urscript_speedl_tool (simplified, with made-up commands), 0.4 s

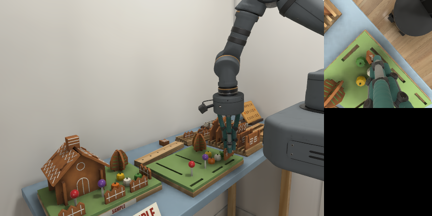R 233 299 741, 8 99 9, 68 1 -73, 13. Base. Camera 381, -1 19 98, 100 4 0

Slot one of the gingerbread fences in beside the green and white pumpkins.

speedl(in_tool([-0.006, 0.009, 0.013, 0.00, 0.00, 0.00]), a=5)
rq_move(239)
set_base([0.000, 0.000, 0.000])
